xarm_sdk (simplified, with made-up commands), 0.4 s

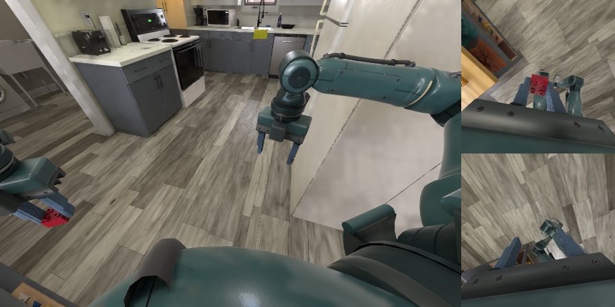R 358 -249 998, 0 0 -100, -76 -65 0, 73. L 357 247 1000, 1 1 -100, 3 -100 -1, 30. Base. Head -20 44. Camera 106 -28 1298, 68 -25 -69, -34 -94 0
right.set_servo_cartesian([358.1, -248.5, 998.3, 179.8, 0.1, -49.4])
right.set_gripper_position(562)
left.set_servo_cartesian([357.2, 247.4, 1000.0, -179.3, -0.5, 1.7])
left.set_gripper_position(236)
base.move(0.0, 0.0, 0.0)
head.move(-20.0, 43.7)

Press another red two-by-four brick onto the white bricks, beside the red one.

right.set_servo_cartesian([358.3, -248.7, 998.2, 179.9, 0.1, -49.4])
left.set_servo_cartesian([357.1, 247.4, 999.7, -179.3, -0.4, 1.7])
left.set_gripper_position(0)
base.move(59.2, -36.0, 7.5)
